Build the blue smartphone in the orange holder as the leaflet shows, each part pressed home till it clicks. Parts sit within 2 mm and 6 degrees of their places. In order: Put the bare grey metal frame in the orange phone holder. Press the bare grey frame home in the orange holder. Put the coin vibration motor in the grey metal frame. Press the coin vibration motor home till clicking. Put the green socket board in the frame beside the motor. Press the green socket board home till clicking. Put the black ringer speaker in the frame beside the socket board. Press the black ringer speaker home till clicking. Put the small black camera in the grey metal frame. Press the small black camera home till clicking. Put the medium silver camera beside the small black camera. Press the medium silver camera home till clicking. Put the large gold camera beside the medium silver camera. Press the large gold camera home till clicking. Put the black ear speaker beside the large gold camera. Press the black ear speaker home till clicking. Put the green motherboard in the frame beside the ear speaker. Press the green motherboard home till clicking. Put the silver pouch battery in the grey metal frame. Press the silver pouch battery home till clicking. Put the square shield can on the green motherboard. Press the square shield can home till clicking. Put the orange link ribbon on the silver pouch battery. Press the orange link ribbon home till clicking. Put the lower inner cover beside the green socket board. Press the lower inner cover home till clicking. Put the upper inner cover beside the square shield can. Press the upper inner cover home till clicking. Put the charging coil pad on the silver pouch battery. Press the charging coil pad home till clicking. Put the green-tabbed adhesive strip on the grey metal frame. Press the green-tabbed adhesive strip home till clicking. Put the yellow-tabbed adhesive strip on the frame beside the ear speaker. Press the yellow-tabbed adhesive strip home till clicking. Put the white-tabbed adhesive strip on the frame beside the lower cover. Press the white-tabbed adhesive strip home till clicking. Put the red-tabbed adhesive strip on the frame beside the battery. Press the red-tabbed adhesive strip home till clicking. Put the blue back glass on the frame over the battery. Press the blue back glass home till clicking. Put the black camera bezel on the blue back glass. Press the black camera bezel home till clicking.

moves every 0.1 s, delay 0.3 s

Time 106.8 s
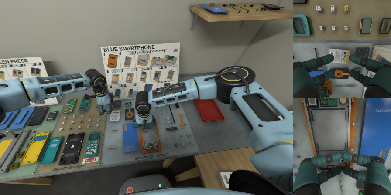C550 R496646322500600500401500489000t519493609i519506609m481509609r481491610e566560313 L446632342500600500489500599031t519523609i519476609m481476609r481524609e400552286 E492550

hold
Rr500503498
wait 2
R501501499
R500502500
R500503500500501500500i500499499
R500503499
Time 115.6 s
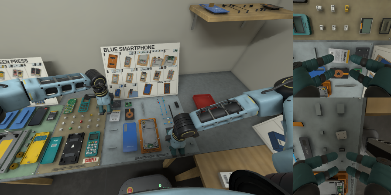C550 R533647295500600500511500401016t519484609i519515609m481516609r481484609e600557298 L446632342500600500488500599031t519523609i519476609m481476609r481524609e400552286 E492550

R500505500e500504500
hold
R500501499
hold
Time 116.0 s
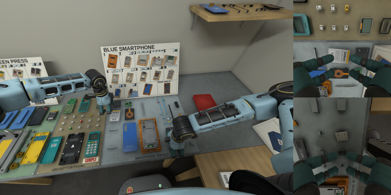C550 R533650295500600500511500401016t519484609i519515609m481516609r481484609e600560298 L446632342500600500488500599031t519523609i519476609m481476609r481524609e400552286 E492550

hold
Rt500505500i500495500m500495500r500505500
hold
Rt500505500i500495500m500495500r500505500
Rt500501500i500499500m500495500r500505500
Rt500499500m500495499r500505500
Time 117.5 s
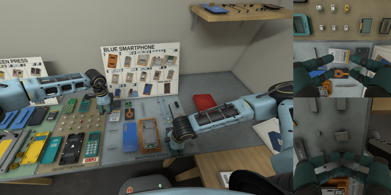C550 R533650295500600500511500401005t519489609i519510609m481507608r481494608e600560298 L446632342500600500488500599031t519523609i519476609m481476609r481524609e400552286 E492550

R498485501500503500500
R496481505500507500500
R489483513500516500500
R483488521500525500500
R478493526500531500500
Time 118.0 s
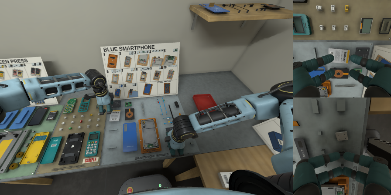C550 R532648296500600500510500401005t519489609i519510609m481507608r481494608e601559297 L446632342500600500488500599031t519523609i519476609m481476609r481524609e400551286 E492550

R476497528500534500500
R476498528500535501500
R476499528500536501500
R476498529500536501500e478504512
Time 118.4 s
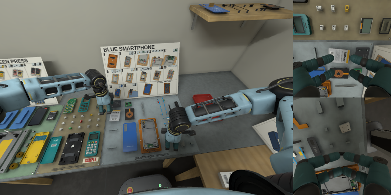C550 R527643303500600500480500402005t519489609i519510609m481507608r481494608e596559301 L446632342500600500488500599031t519523609i519476609m481476609r481524609e400552286 E492550

R476498529501536500500e474503513 L500499499
R476499529501535500500
R476499529501535500500
R476499529501535501500
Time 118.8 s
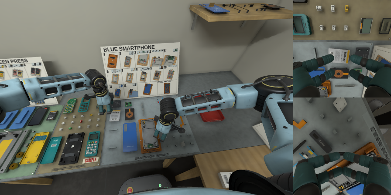C550 R518643313500600499441500419005t519489609i519510609m481507608r481494608e588561306 L446632342500600500488500599031t519523609i519476609m481476609r481524609e400551286 E492550

R476498529501535501500
R478499526501533501500t500503498i500497499
R480500524501529500500
R485501519501523500500
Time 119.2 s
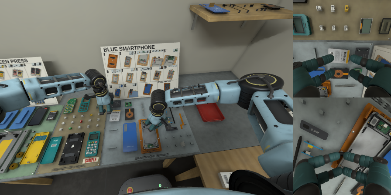C550 R510643324500600500413500451005t519489609i519510609m481507608r481494608e579563309 L446632342500600500488500599031t519523609i519476609m481476609r481524609e400551286 E492550

R489504513501517500500
R494506507501510501500
R498507503e494502501
R500505500
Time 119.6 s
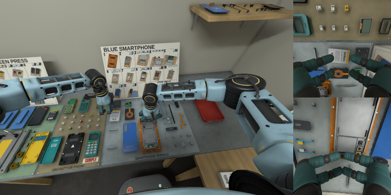C550 R504643331501600500402501480005t519489608i519511609m481507608r481494608e574565310 L446632342500600500488500599031t519523609i519476609m481476609r481524609e400551286 E492550

hold
R500501499500500500500i500495497m500498499
hold
hold
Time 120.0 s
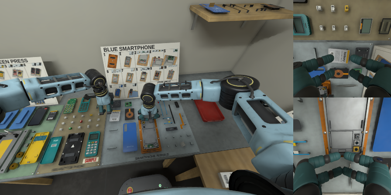C550 R502646333500600500401500489005t519490608i519511610m481507608r481494608e571566311 L446632342500600500488500599031t519523609i519476609m481476609r481524609e400551286 E492550

hold
R501499499
hold
hold
R500501499
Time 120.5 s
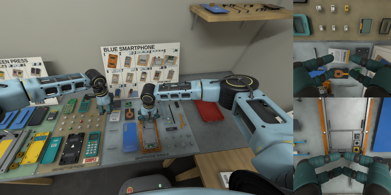C550 R502646333500600500401500489005t519490608i519511610m481507608r481494608e571566311 L446632342500600500488500599031t519523609i519476609m481476609r481524609e400551286 E492550

R500503499500501500500
R501504499
R501503499
R501502499
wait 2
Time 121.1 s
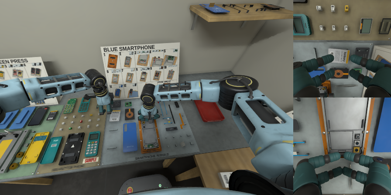C550 R502647333500600500401500489005t519490608i519511610m481507608r481494608e571566311 L446632342500600500488500599031t519523609i519476609m481476609r481524609e400551286 E492550

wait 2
R500500498
hold
Rt500502500i500495496
hold
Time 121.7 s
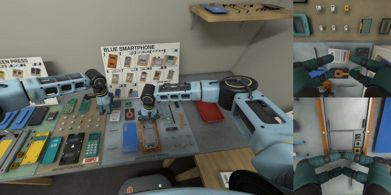C550 R502647333500600500401500490005t519489608i519511610m481507608r481494608e571566311 L446632342500600500488500599031t519523609i519476609m481476609r481524609e400551286 E492550

hold
hold
R501499499
hold
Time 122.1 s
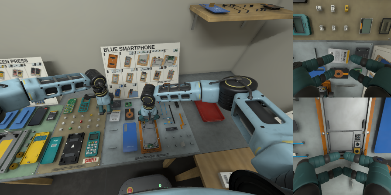C550 R502647333500600500401500490005t519489610i519510609m481507608r481494608e571566311 L446632342500600500488500599031t519523609i519476609m481476609r481524609e400551286 E492550

hold
hold
R501500499500499500500
hold
hold
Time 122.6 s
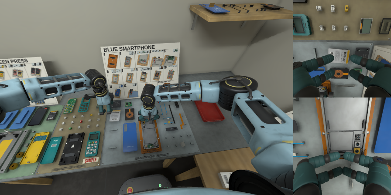C550 R502647333500600500401500490005t519489610i519510609m481507608r481494608e571566311 L446632342500600500488500599031t519523609i519476609m481476609r481524609e400551286 E492550

hold
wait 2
Rt500501499i500498499m500499500r500501500
Rt500499500i500499500m500501500r500501500
Rt500498500i500502500m500502500r500498500
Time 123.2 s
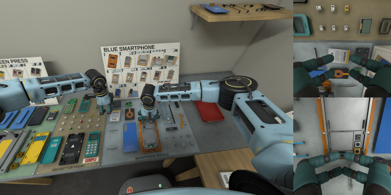C550 R503647333500600500401500489005t519489610i519510609m481507608r481494608e571566311 L446632342500600500488500599031t519523609i519476609m481476609r481524609e400551286 E492550

R501499499t500495501i500505500m500504500r500496500
Rt500494500i500507500m500507500r500492500
Rt500497500i500505500r500492501
Rt500499499i500502500m500505501
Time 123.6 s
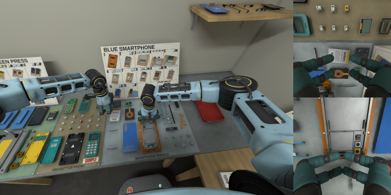C550 R503647333500600500401500489007t519488610i519511609m481508608r481493608e571566311 L446632342500600500488500599031t519523609i519476609m481476609r481524609e400551286 E492550

hold
hold
R501499499m500501500
R501497499
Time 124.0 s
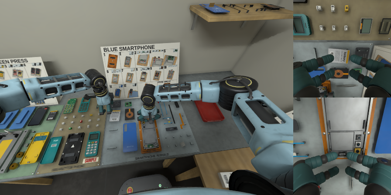C550 R503647333500600500401500489016t519484609i519516609m481515609r481484609e571566311 L446632342500600500488500599031t519523609i519476609m481476609r481524609e400551286 E492550

R501494499
R500493499
hold
hold
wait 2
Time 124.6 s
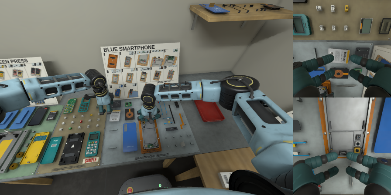C550 R503646333500600500401500489016t519484609i519516609m481516609r481484609e572566311 L446632342500600500488500599031t519523609i519476609m481476609r481524609e400551286 E492550

R500501500
R500503500
hold
R500502499
R500502499
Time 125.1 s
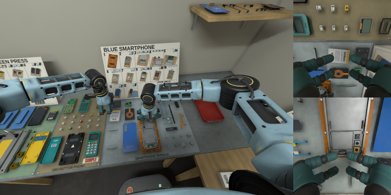C550 R503646333500600500401500489016t519484609i519516609m481516609r481484609e571566311 L446632342500600500488500599031t519523609i519476609m481476609r481524609e400551286 E492550

R500503499500501500500
hold
hold
hold
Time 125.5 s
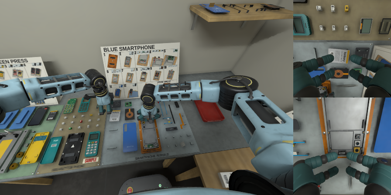C550 R502647333500600500401500489016t519484609i519516609m481516609r481484609e571566311 L446632342500600500488500599031t519523609i519476609m481476609r481524609e400551286 E492550

Rt500505500i500495500m500495500r500505500
hold
Rt500505500i500495500m500495500r500505500
Rt500505500i500495500m500495500r500505500
Rt500505500i500495500m500495500r500505500
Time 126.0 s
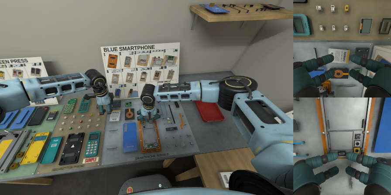C550 R502647333500600500401500490012t519486609i519514609m481514609r481486609e571567311 L446632342500600500488500599031t519523609i519476609m481476609r481524609e400551286 E492550

Rt500501500i500499500m500495500r500505500
Rt500501499m500497500r500503500
Rt500503497i500496497m500499498r500501498
Ri500495496m500498497r500502497
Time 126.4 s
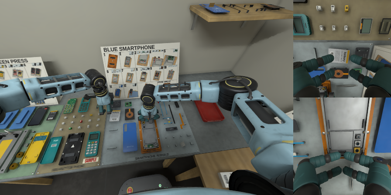C550 R502647334500600500401500490005t519490610i519511610m481507609r481493609e571567311 L446632342500600500488500599031t519523609i519476609m481476609r481524609e400552286 E492550

hold
hold
Rt500502499i500497499m500499500r500501500
Rt500501500i500500501m500500501r500500501
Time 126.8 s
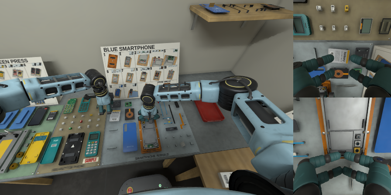C550 R502647333500600500401500490005t519490610i519511610m481507608r481493608e571567311 L446632342500600500488500599031t519523609i519476609m481476609r481524609e400552286 E492550

Rt500498500i500502500m500503500r500497500
Rt500495500i500505500m500505500r500495500
Rt500493500i500507500m500508500r500492500
Rt500496500i500508500
Ri500507500
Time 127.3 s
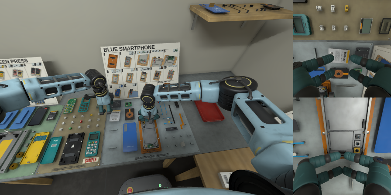C550 R502647333500600500401500490006t519489610i519511610m481508608r481492608e571567311 L446632342500600500488500599031t519523609i519476609m481476609r481524609e400551286 E492550

Rt500500499i500505500
Rr500499500
R501498499
R501496499
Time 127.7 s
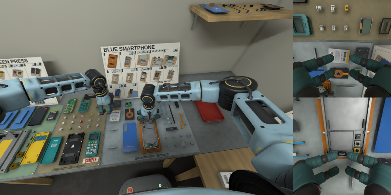C550 R502647333500600500401500490018t519484610i519518609m481515609r481485609e571567311 L446632342500600500488500599031t519523609i519476609m481476609r481524609e400551286 E492550

R501493499i500498500
R500493499i500496500
hold
hold
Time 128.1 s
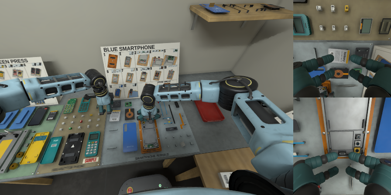C550 R503647333500600500401500490020t519484609i519520609m481515609r481485609e571566311 L446632342500600500488500599031t519523609i519476609m481476609r481524609e400551286 E492550

hold
R499500499500500502500
R497500498500500504500
R494500497500500508500
R493500497499500510500
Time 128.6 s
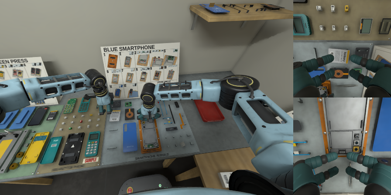C550 R502645333500600500401500490016t519484609i519516609m481515609r481484609e571566311 L446632342500600500488500599031t519523609i519476609m481476609r481524609e400551286 E492550

R494500497499500509500
R495500497499500507500
R497501498
R499503499
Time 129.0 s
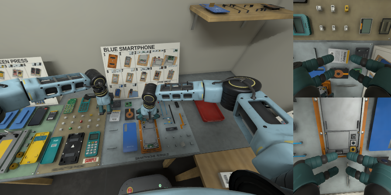C550 R500645333493600499401493490016t519484609i519516609m481515609r481484609e574567310 L446632342500600500488500599031t519523609i519476609m481476609r481524609e400551286 E492550

R500506499500500501500
R501508499
R501506499
hold
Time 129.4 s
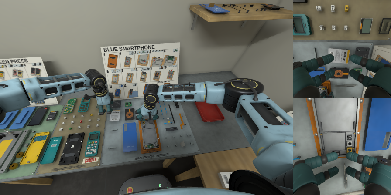C550 R499646333487599498401487490016t519484609i519516609m481515609r481484609e575568309 L446632342500600500488500599031t519523609i519476609m481476609r481524609e400551286 E492550

Rt500499502
R499501499t500498503
R499495499
R500489497
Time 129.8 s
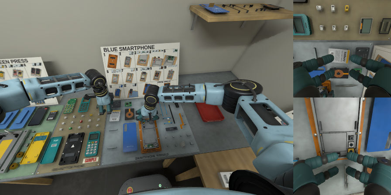C550 R499647333486599498401486490015t519486607i519516609m481515609r481484609e575569309 L446632342500600500488500599031t519523609i519476609m481476609r481524609e400552286 E492550

R501486489t500498503e504491501
R503486480t500499500
R503489472t500500499
R504492472
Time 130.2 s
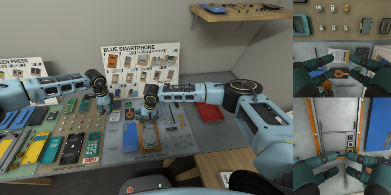C550 R499645332486599498401486490017t519484610i519516609m481515609r481484609e576567309 L446632342500600500488500599031t519523609i519476609m481476609r481524609e400551286 E492550

R502496480
R501498490
hold
hold
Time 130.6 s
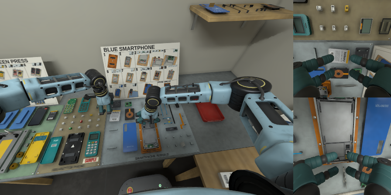C550 R500642324486599499401486490017t519484609i519516609m481515609r481484609e579566309 L446632342500600500488500599031t519523609i519476609m481476609r481524609e400552286 E492550

hold
R507499497500504500500t500498500i500503500m500503500r500497500 L506501503
R514497496500509499500 L513505510
R527495493500518498500t500498500 L525510520
R537493492500526497500 L536514530
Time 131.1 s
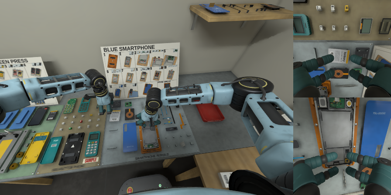C550 R500642322486599498401486490017t519484609i519516609m481515609r481484609e580566308 L446632342500600500488500599031t519523609i519476609m481476609r481524609e400552286 E492550

R545492490500532497500 L543517535
R549492489499535497500 L545518536
R551491488499536496500e540491476 L538516530
R551491488498536496500e537491474 L529512523
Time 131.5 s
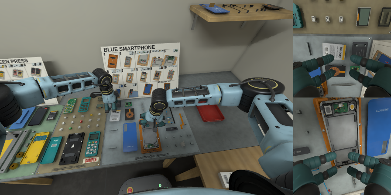C550 R509640320489599501401488512022t519481609i519519609m481518609r481482609e590564304 L454636350500600499488501599031t519523609i519476609m481476609r481524609e414556293 E492550

R551490488498536496500e536490471 L518509514
R551491489497537496500 L510507508
R551491489497537496500 L504505503
R550491489497536497500
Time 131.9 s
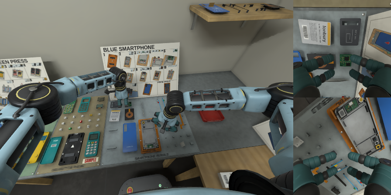C550 R526637317493600504415492552022t519481609i519519609m481518609r481482609e603561295 L466642360500600499488501599031t519523609i519476609m481476609r481524609e431563297 E492550

R546491489497534497500
R541492490497530498500
R532494492497523498500
R522496495498516499500
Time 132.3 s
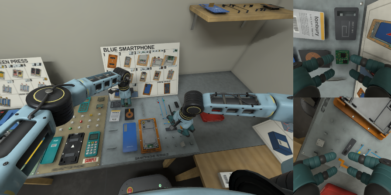C550 R544634313498600503445496583022t519481609i519519609m481518609r481482609e615559281 L468643361500600500488500599031t519523609i519476609m481476609r481524609e433564297 E492550

R512497497499509499500
hold
hold
hold
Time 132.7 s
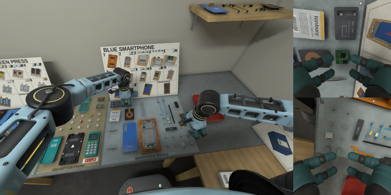C550 R555632311500600500469500595022t519481609i519519609m481518609r481482609e619557273 L468643362500600500488500599031t519523609i519476609m481476609r481524609e433564297 E492550

hold
hold
R499500499
R498500499
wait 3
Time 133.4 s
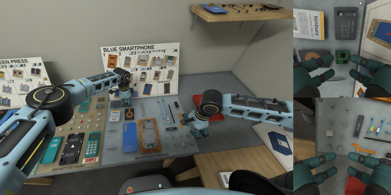C550 R556632311500600500470500596022t519481609i519519609m481518609r481482609e619557273 L468643362500600500488500599031t519523609i519476609m481476609r481524609e433564297 E492550

L500505499
L501510499
L501515499
L500516498
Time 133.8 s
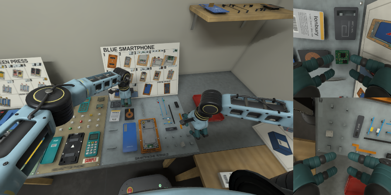C550 R555632311500600500470500596022t519481609i519519609m481518609r481482609e619557273 L468643362500600500488500599031t519523609i519476609m481476609r481524609e433564297 E492550

L499513498
R499499499 L500510498
L499507499
L499505499
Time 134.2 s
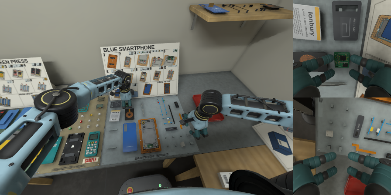C550 R555632311500600500470500596022t519481609i519519609m481518609r481482609e619557273 L469649362500600500488500599031t519523609i519476609m481476609r481524609e436568297 E492550

hold
hold
hold
hold
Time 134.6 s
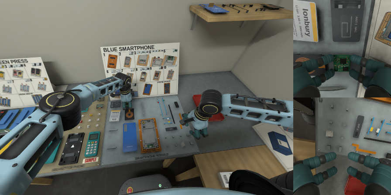C550 R555632311500600500470500596022t519481609i519519609m481518609r481482609e619557273 L468651362500600500488500599031t519523609i519476609m481476609r481524609e437569297 E492550

hold
Lt500499500i500501500m500501500r500499500
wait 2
Li500502500m500501500r500499500
hold
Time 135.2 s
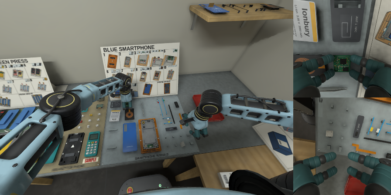C550 R555632311500600500470500596022t519481609i519519609m481518609r481482609e619557273 L469651362500600500488500599030t519523609i519477609m481477609r481523609e438569297 E492550

Lt500499500m500501500r500499500
hold
Lm500501500
Lr500499500
hold
Lm500501500
Lt500499500
hold
Lr500499500
Li500502500
Lm500501500
Lt500499500
Lr500499500
Lt500498499i500502499m500502499r500498499
hold
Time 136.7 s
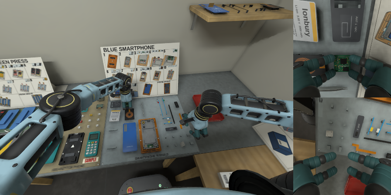C550 R555632311500600500470500596022t519481609i519519609m481518609r481482609e619557273 L468651362500600500488500599025t519521609i519480609m481479609r481521608e437569297 E492550

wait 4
L500497499t500499500i500501500
L500492498
L502485495r500498500
L506480490m500502500
L518481477
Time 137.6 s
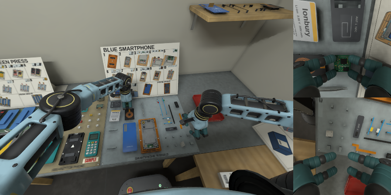C550 R555632311500600500470500596022t519481609i519519609m481518609r481482609e619557273 L469651362500600500488500599023t519519608i519481608m481480608r481520608e438569297 E492550

L531485463
L541491451
L545495446
L546498444
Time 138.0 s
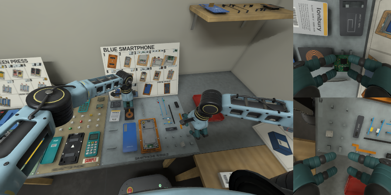C550 R555632311500600500470500596022t519481609i519519609m481518609r481482609e619557273 L474645356500600501488499599023t519519609i519481608m481480609r481520609e431563297 E492550

L546499445
L543499449
L538500455
L530503464
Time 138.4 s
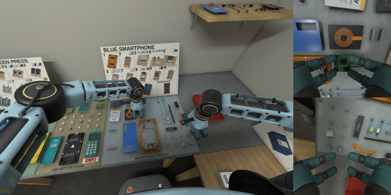C550 R555632311500600500470500596022t519481609i519519609m481518609r481482609e619557273 L490644337499600501488499599023t519519609i519481609m481480609r481520609e430560298 E492550

L521505474
L511507485
L505507492
L501505497
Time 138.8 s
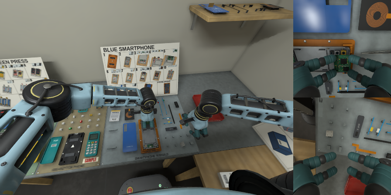C550 R555632311500600500470500596022t519481609i519519609m481518609r481482609e619557274 L501644324499600501488499599023t519519609i519481609m481480609r481520609e435560298 E492550

hold
hold
hold
hold
